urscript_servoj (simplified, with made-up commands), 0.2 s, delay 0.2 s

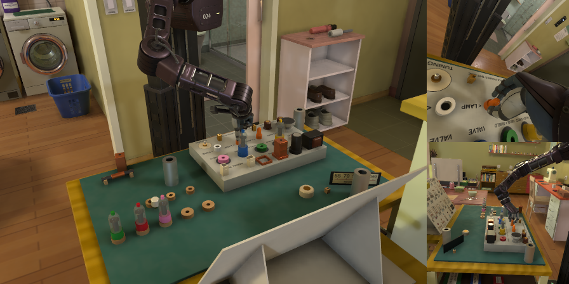R joints 47 50 -76 84 104 -70 -101, 382 -191 86, 0 0 -100, -52 85 0, 18, tips 13 24 105, 20 54 105, 5 55 105, -8 34 56, -18 33 50. Torso joints 808. Base. Camera 999 -1020 640, -58 66 -49, 76 64 -4
servoj([0.8226, 0.8790, -1.3340, 1.4690, 1.8184, -1.2193, -1.7608])
rq_move(198)
set_thumb([0.013, 0.024, 0.105])
set_index([0.020, 0.054, 0.105])
set_middle([0.005, 0.055, 0.105])
set_ring([-0.008, 0.034, 0.056])
set_little([-0.018, 0.033, 0.050])
set_torso([0.808])
set_base([0.000, 0.000, 0.0000])

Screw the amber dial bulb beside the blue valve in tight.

servoj([0.8148, 0.8877, -1.3282, 1.4807, 1.8199, -1.2003, -1.7360])
rq_move(225)
set_thumb([0.013, 0.028, 0.104])
set_index([0.020, 0.051, 0.105])
set_middle([0.005, 0.052, 0.105])
set_ring([-0.008, 0.034, 0.055])
set_little([-0.017, 0.033, 0.050])
